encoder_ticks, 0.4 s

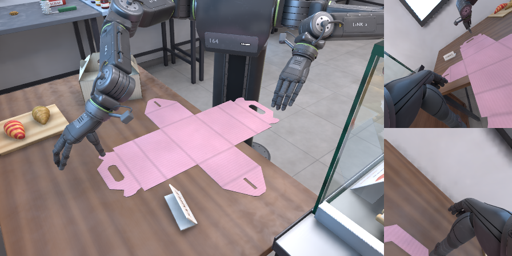R joints 99 17 -121 51 68 -61 84, 737 -228 58, 10 -9 -99, 79 -59 14, 81, tips 13 -10 103, 18 89 104, 3 90 105, -11 90 102, -24 88 86. L joints 102 80 -95 143 65 -63 56, 410 207 120, 6 -8 -100, -96 27 -8, 81, tips 13 10 103, 18 -89 104, 3 -90 105, -11 -90 102, -24 -88 86. Torso joints 600. Base. Camera 1151 193 539, -76 -26 -60, -31 95 -1
3171,2241,668,2629,2826,1351,3002,81,13,-10,103,18,89,104,3,90,105,-11,90,102,-24,88,86,3206,2953,965,3680,2789,1327,2690,81,13,10,103,18,-89,104,3,-90,105,-11,-90,102,-24,-88,86,600,0,0,2048

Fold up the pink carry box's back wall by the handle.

3158,2230,637,2618,2835,1377,3020,81,13,-10,103,18,89,104,3,90,105,-11,90,102,-24,88,86,3162,2998,951,3660,2878,1544,2424,81,13,10,103,18,-89,104,3,-90,105,-11,-90,102,-24,-88,86,600,0,0,2048
